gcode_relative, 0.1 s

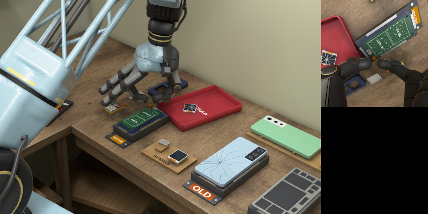R 727 164 52, -9 9 -99, -72 68 13, 10, tips 0 -18 158, 30 124 157, 0 15 160, -30 124 157. Camera -268 -545 806, 70 47 -53, 57 -82 2

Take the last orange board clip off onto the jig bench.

G91 G1 X0.0 Y0.0 Z-4.2 A0.0 B0.0 C0.0 S9.7
